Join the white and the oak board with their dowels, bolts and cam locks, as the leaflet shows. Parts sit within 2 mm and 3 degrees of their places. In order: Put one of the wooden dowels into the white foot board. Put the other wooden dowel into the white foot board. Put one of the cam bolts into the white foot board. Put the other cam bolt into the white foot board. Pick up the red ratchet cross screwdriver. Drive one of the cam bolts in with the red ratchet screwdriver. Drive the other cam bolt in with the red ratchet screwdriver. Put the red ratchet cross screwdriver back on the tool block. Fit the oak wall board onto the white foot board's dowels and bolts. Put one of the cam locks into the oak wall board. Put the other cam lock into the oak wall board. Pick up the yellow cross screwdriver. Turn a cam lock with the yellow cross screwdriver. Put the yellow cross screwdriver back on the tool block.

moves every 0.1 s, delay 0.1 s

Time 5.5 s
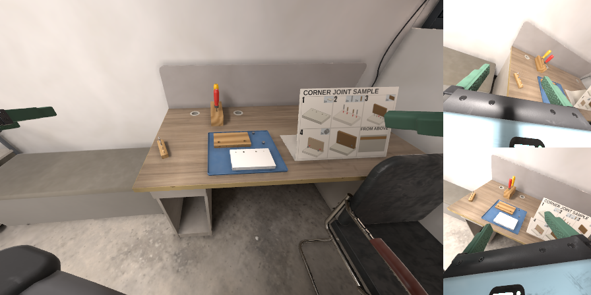C541 R565515299470540587578459546110e634546235 L392542327512533594596472497110e372594246

hold
R500497500 L500497500
R500491499e498494503 L500491500e498491498
R500483499e497488503 L500483499e498483496
R500476499501500500500e496482502 L500477499501500500500e498477497
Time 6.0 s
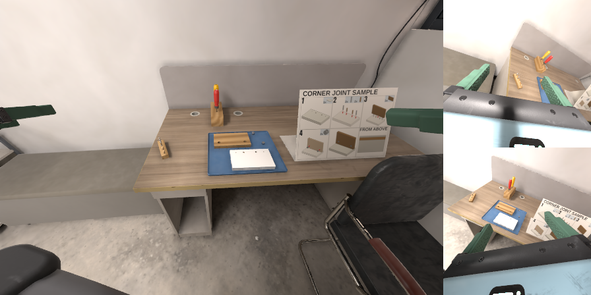C541 R565514300470540587578458546110e634548237 L392542327512533594596472497110e372594247

R500473499e496478504 L500473500e496474500
R499474500e497478503 L500474500e496474501
R499477500e497479500 L500478500e498477500
R500480500e498481498 L500479500e499479499
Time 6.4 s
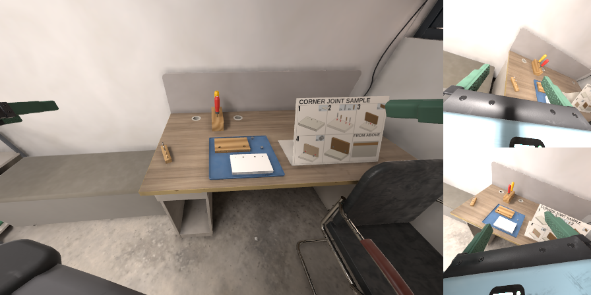C541 R565512302470539587578458546110e633548241 L393540330512532594596472497110e371593249

R500480500e498482498 L500479500e499479498
R500480500e498481498 L500480500e499478498
R500484501e499483496 L500484500e501482497
R501492502e500489493 L500491501499500500500e504488494
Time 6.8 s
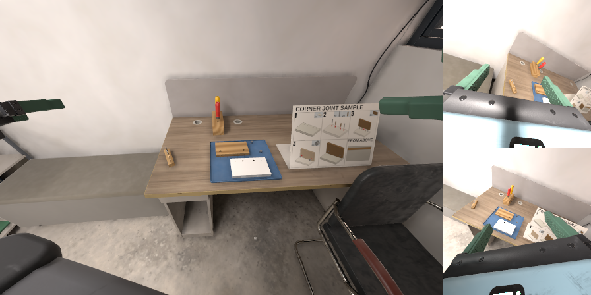C541 R566513305470539587578458546110e633549243 L393541333512532594596472497110e371593251

R501499502499500500500e500497496 L500499501
hold
hold
hold
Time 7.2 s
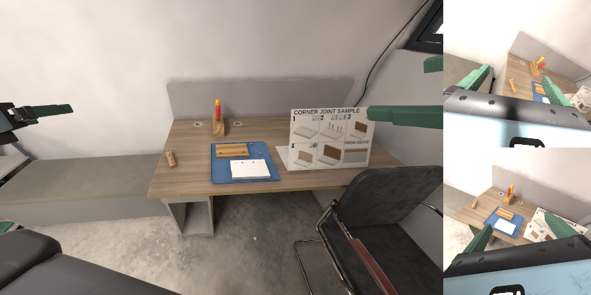C541 R566517307470540587578459546110e633551243 L394544335512533593596472497110e372594251

hold
B502500499
B511502497
B526504494
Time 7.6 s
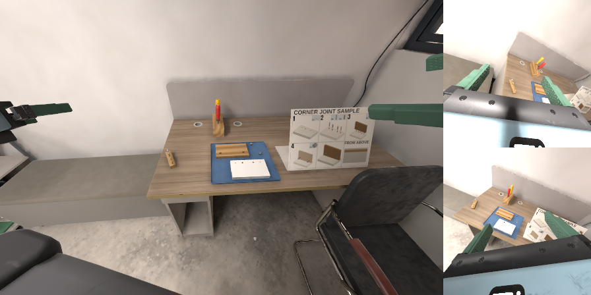C541 R566516307470540587578458546110e633551243 L394544335512533594596472497110e372594251

B540505490
B550506488
B556507486
B557507486
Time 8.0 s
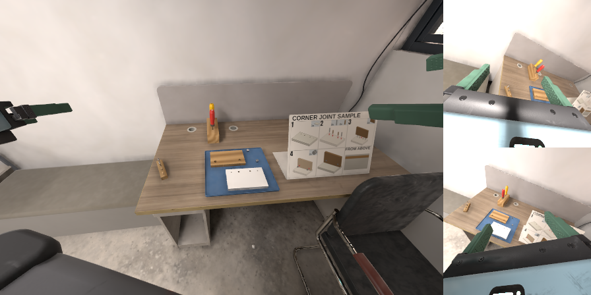C541 R566516307470540587578459546110e632551240 L394544335512533594596472497110e372594248

B553507487
B544506489
B532505491
B517502495
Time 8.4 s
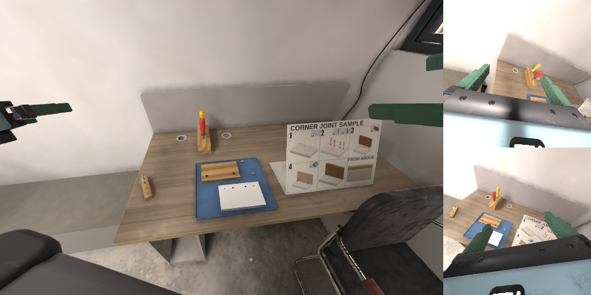C541 R566517307470540586578459546110e633551241 L394544334512534593596472497110e372594248

hold
hold
hold
hold
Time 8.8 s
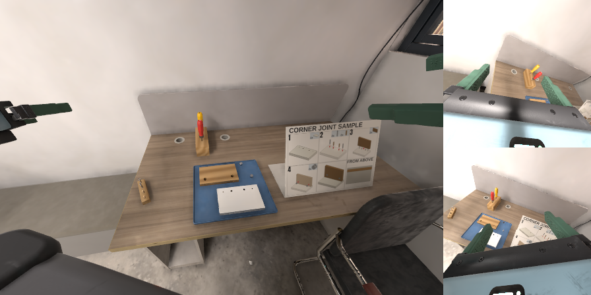C541 R566516307470540587578458546110e633551244 L394543335512533594596472497110e372594252

hold
hold
hold
L505515500494501504460
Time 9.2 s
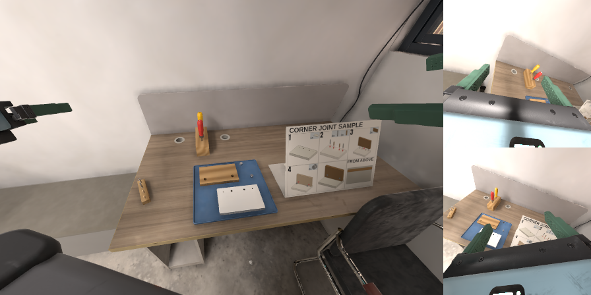C541 R566516307470540587578459546110e633551243 L394544335512533594596472497110e372594251

L511532501487503508460
L516548500481505511460
L520558499476506514460
L522563499474508514460
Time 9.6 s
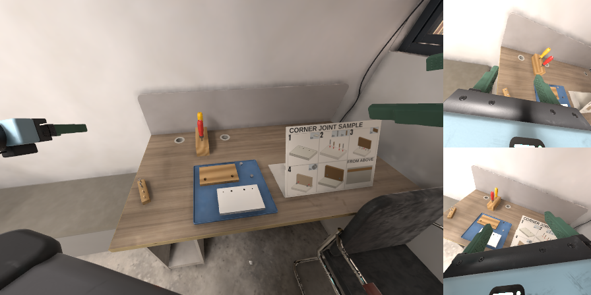C541 R566516307470540587578459546110e633551243 L399560335511555583599485497068e370592249

L522563499474509513469
L521560498474509512500
L519555498475510511500
L516545498480509508500
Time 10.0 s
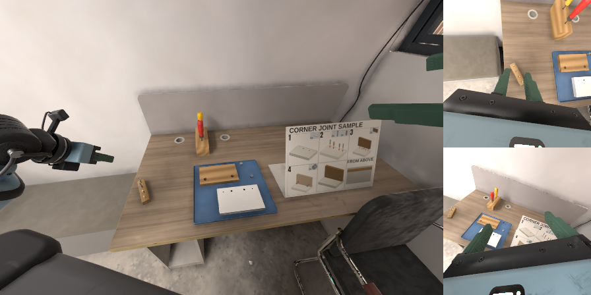C541 R566516307470540587578458546110e633551243 L409587334507584554599501486030e364580251

L513534498485507505500e493468516
L511528498487506503500e496470517
L508527498488505503500e503488518
L510532498486506503500
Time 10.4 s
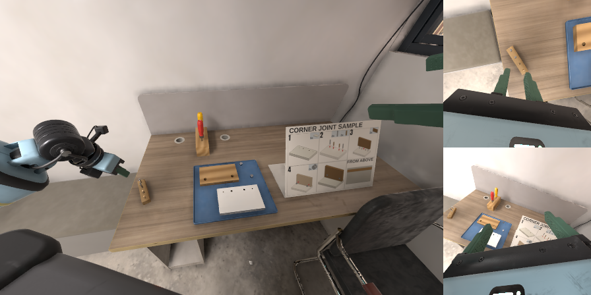C541 R566516307470540587578458546110e633551243 L414603333504595531597504475030e360566259

L516544498480509504500
L518549498478511504500
L513540498485508503500
L506526498493503502500
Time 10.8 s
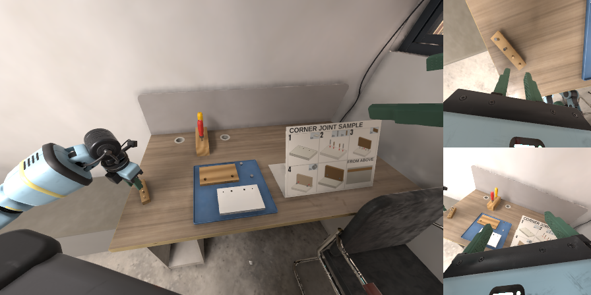C541 R566516307470540587578459546110e633551243 L421622332501600503592500461030e370578270

L501512498498501501500
hold
hold
hold
hold
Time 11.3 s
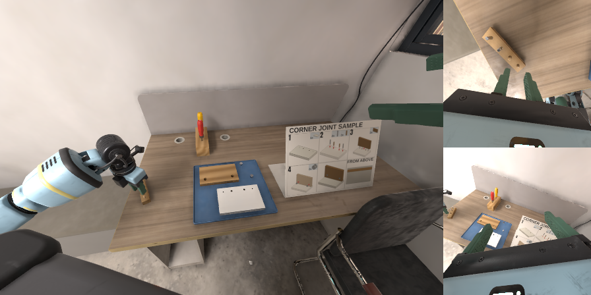C541 R566516307470540587578459546110e633551243 L421626331500600500591500460030e373581272

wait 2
L501509500500500499489
L502518499
L501521499
L500518500
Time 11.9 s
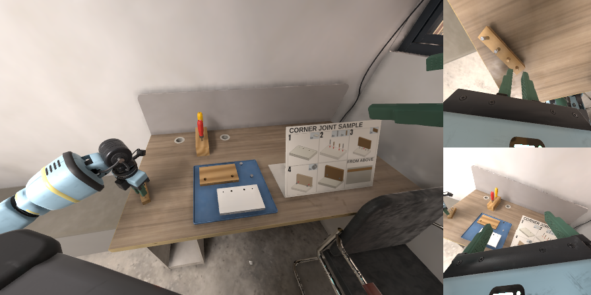C541 R566516307470540587578459546110e633551243 L422631331501600500591499459019e373582271

L500516500
L501515500
L501509500
hold
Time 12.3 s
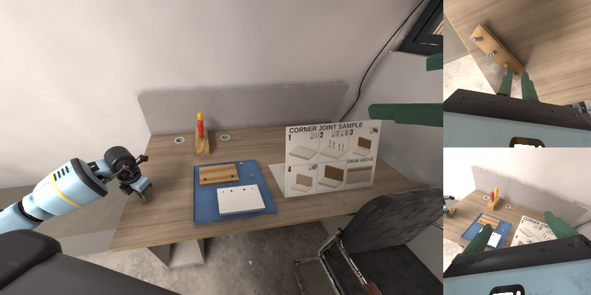C541 R566516307470540587578459546110e633551243 L422638331501600500591499460019e374585270

hold
L499500500500500500481
hold
L500500500
hold
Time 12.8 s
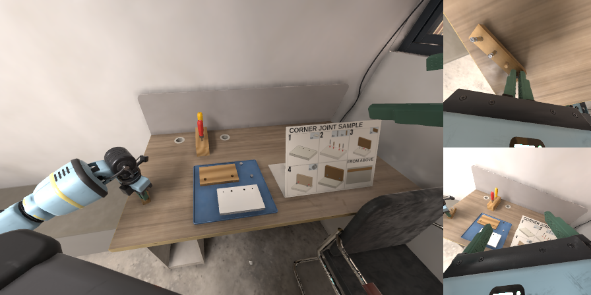C541 R566516307470540587578459546110e633551243 L422638331501600500591499460007e374585270

hold
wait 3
L500487500
L502474500501500500500
L511473501502501500500
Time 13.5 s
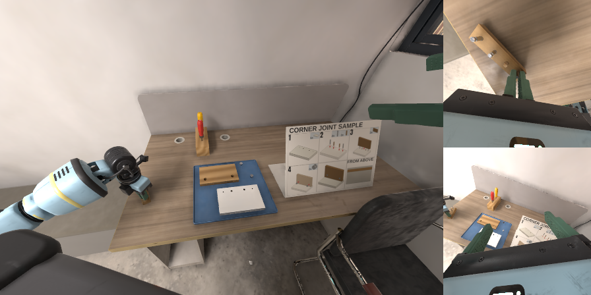C541 R566516307470540587578459546110e633551243 L422636331501600500591499460006e374584270

L523479503504503499500
L541486506507506498500
L556494508510508497500
L563497509511509497500
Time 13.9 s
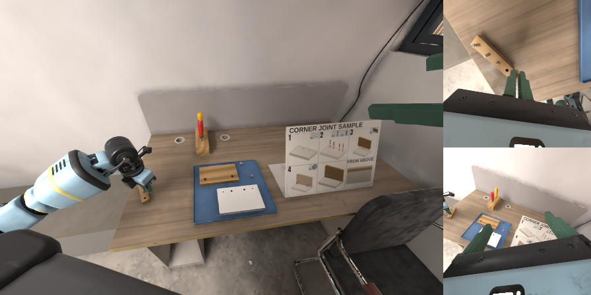C541 R566516307470540587578458546110e633551243 L432626333502600507589501455006e378585275

L565497509511509497500
L565496509509509498500
L564496508507509500500e543507527
L564497507504509501500e545498531
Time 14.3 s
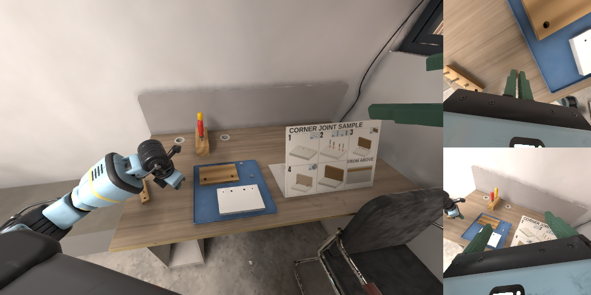C541 R566516307470540587578458546110e633551243 L460625337508597521583506444006e394593285

L564497506501509502500e548491533
L563497505497509503500e553487531
L562497504494509504500e557482529
L562498504491509504500e563481523
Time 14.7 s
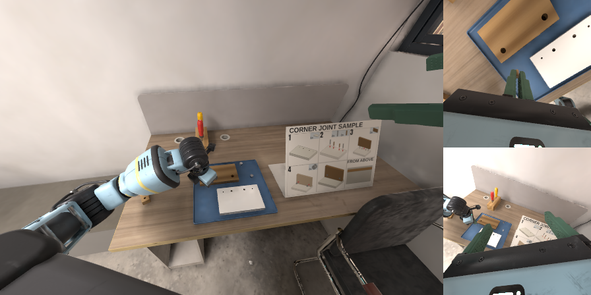C541 R566516307470540587578458546110e633551243 L489624339507597522574509433006e416590299

L562497503489509505500e568482516
L558497502490509504500e567482509
L551499502491508503500
L534505502494505502500
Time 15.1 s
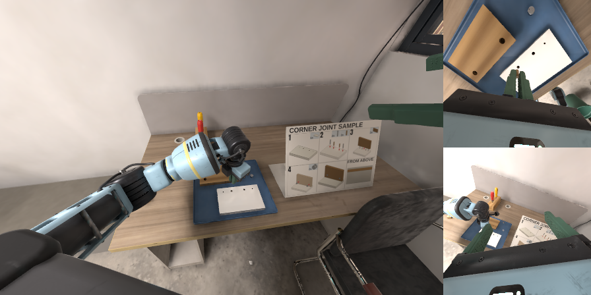C541 R566516307470540587578459546110e633551243 L515623341502600506563504422006e445582307

L517512501
L505510501499501499500
hold
hold
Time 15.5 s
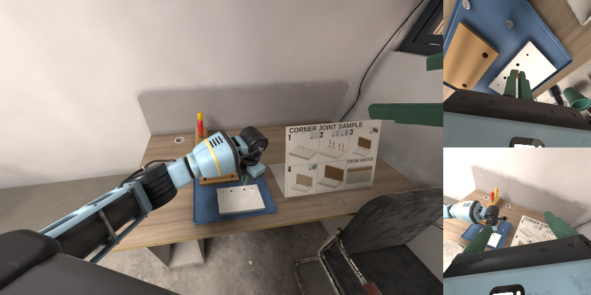C541 R566516307470540587578459546110e633551243 L525626342500600500559500419006e457579306

hold
hold
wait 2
L500510499
L501519498500500501500
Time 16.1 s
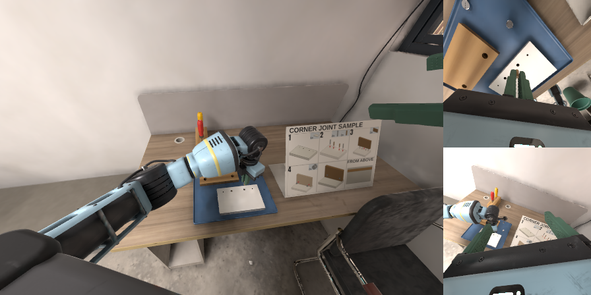C541 R566516307470540587578459546110e633551243 L525626342501600500559500419006e457579306

L501519499
L501513500
L500509500
L500509500
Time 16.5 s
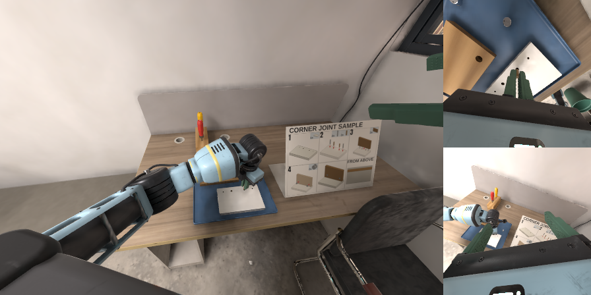C541 R566516307470540587578459546110e633551243 L525634341500600500559500419006e458581305

L500509500
L500509500
hold
hold
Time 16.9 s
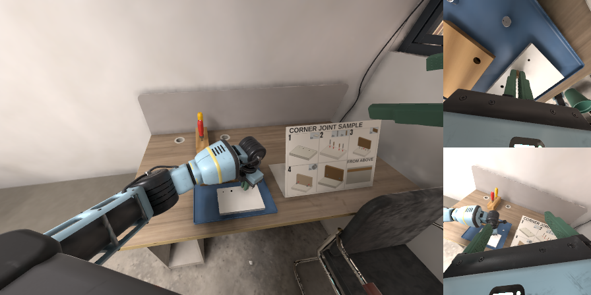C541 R566516307470540587578458546110e633551243 L526636342500600500559500419006e458582304

L500506499
hold
hold
L500500501500500500500
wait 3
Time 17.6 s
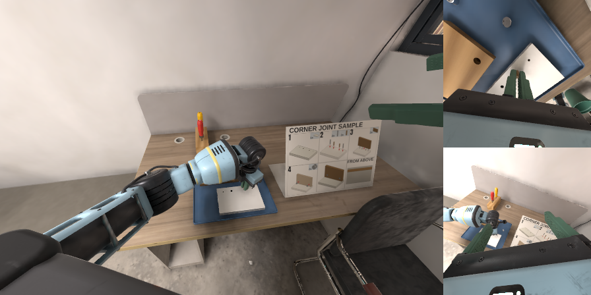C541 R566516307470540587578459546110e633551243 L525636341500600500559500419006e458582304

L500500499500500500510
L500500499500500500509
L500500500
hold
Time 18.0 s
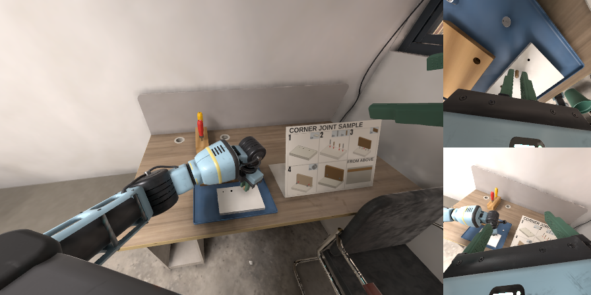C541 R566516307470540587578459546110e633551243 L525636341500600500559500419015e458582304

hold
L500495499
L500487499
L500488499
L500495499
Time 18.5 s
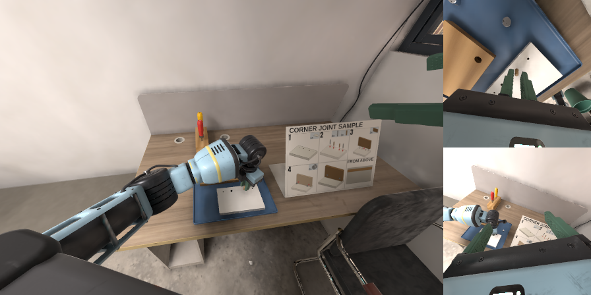C541 R566516307470540587578459546110e633551243 L525633341500600500559500419015e457581305

L500499500
hold
L500500500500500500485
hold
hold
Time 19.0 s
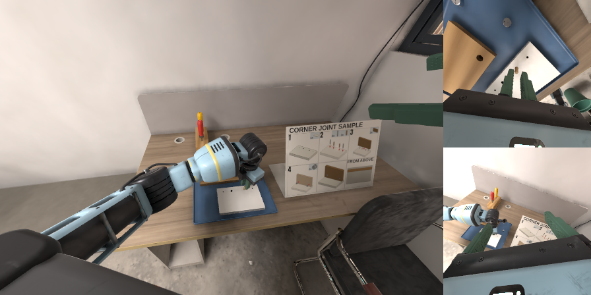C541 R566516307470540587578459546110e633551243 L525632341500600500559500419015e457581305

hold
hold
L500504501
L500508501
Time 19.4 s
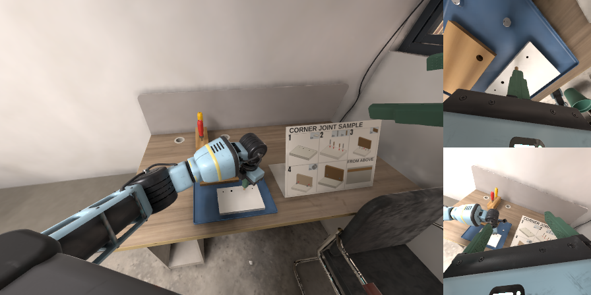C541 R566516307470540587578459546110e633551243 L525632341500600500559500419000e457581305

L500511500
L500514499
L500515499
hold
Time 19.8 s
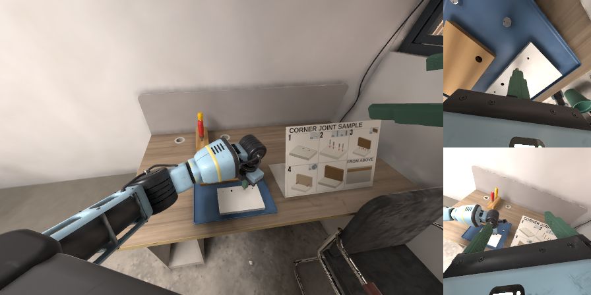C541 R566516307470540587578458546110e633551244 L526634342500600501559501419000e458581305

hold
L500499499
L499487499
L495474500501500500500
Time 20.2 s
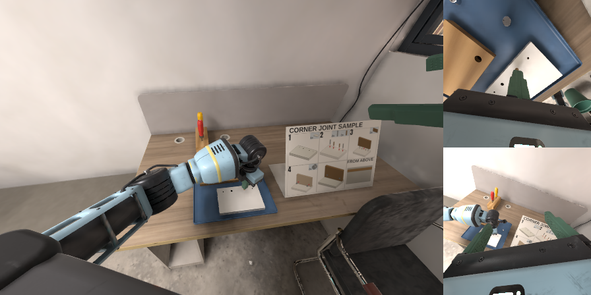C541 R566516307470540587578459546110e633551243 L525633341500600500559500419000e457581305

L487470500502500499530
L471480500505500498500
L455492501508500497500
L445499501509500497500e437515496
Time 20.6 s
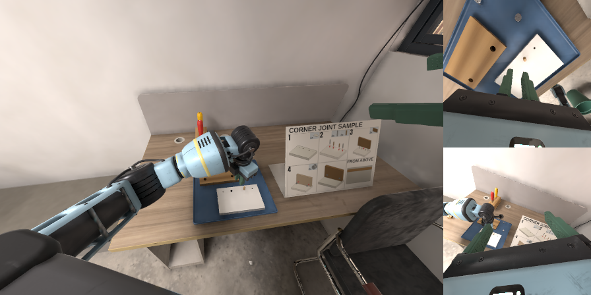C541 R566516307470540587578459546110e633551243 L516623341502600507559504419026e448580307

L441500501510500497500e435513490
L440500501509500497500
L440500500508500497500
L440500499505500498500
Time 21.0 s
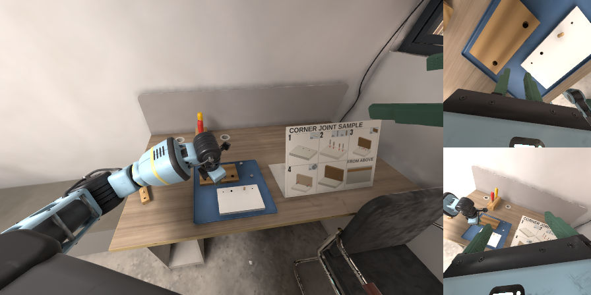C541 R566516307470540587578459546110e633551243 L490623341507597521559513421030e420585304

L439500499503500499500
L440500499500500500500
L439501497497500501500
L439501496494500502500
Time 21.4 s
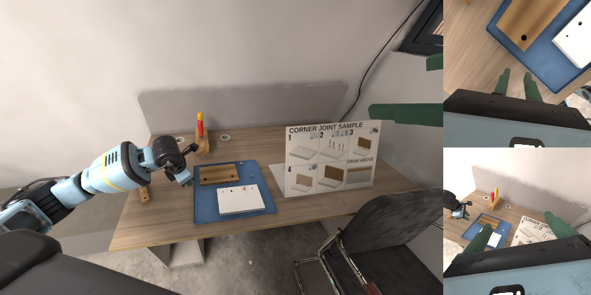C541 R566516307470540587578459546110e633551243 L464623341508597524560515421030e394582294

L438501496491500503500
L438500496490500504500
L440500496489500504500
L444500496490500503500
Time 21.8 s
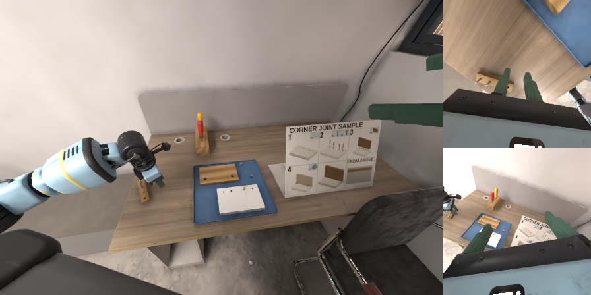C541 R566516307470540587578459546110e633551243 L436623339504599512559507420030e377573283

L451502496491500503500
L467508497494500502500
L485513499497500501500
L495510500
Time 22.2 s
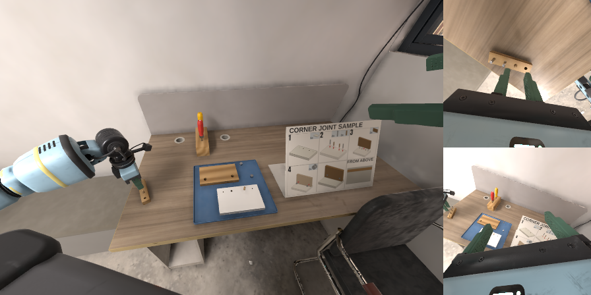C541 R566516307470540587578458546110e633551243 L419625337501600501559500419030e370567277

L499503500
hold
hold
hold
hold
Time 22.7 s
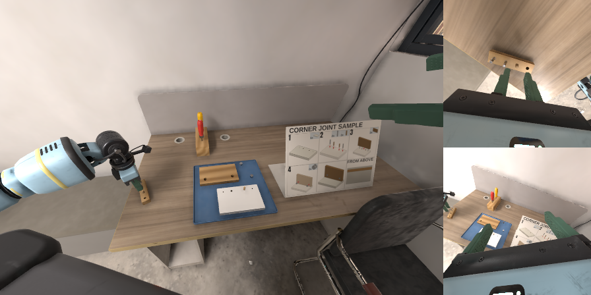C541 R566516307470540587578459546110e633551243 L418627337501600500559500419030e370567277

hold
L500509500500500501489
L500517501
L500520500
L500518500
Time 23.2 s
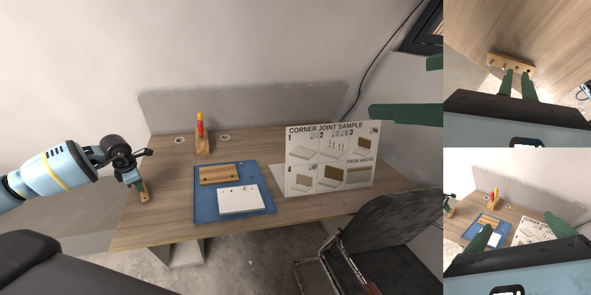C541 R566516307470540587578459546110e633551243 L418632337500600500559500419019e370569277

L500516500
L500513500
L500508500
hold
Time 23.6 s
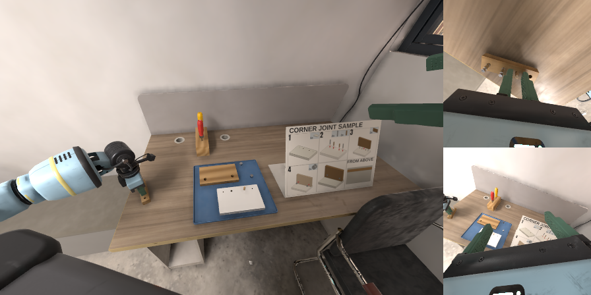C541 R566516307470540587578459546110e633551243 L418638337500600500559500419019e371571277

hold
L500500500500500500481
hold
hold
hold
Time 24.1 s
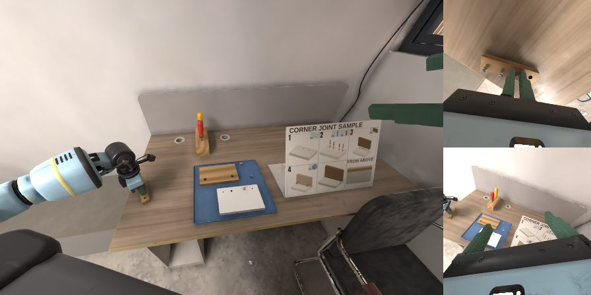C541 R566516307470540587578459546110e633551243 L418638337500600500559500419007e371572277

hold
hold
L500488500
L502476500
L508473500502501500500
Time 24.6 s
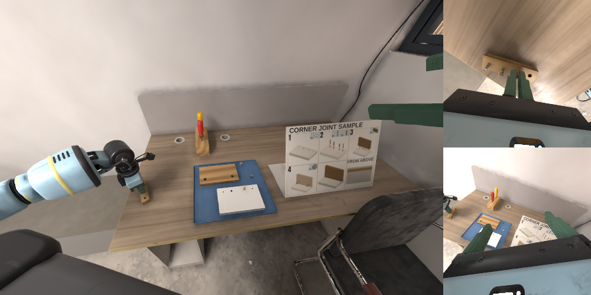C541 R566516307470540587578459546110e633551243 L418635337500600500559500419006e371571277

L518477501504503499500
L534486503507505498500
L550494504509508498500
L558497504511509498500
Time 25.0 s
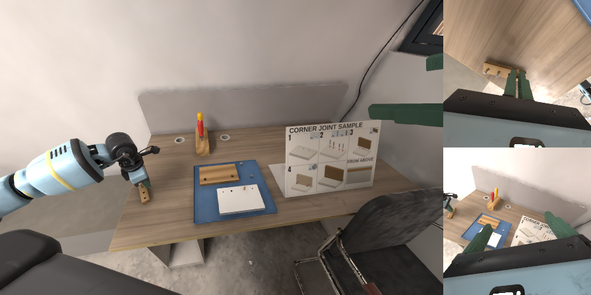C541 R566516307470540587578458546110e633551243 L429627338502600508554506416006e372570279

L560497504511509498500
L560497503510509499500
L559497503507509500500e536515525
L559497502503509501500
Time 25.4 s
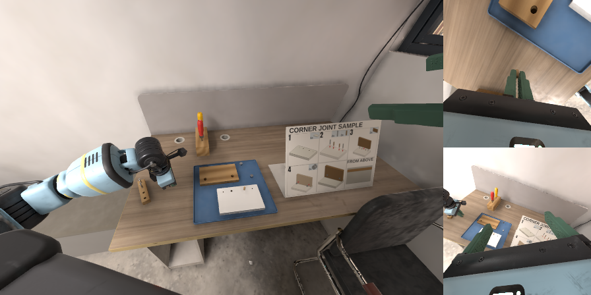C541 R566516307470540587578458546110e633551243 L456625340506597523542518411006e384579287

L560497501500510502500
L559498500497510503500
L559498499494509504500
L559497498491509504500
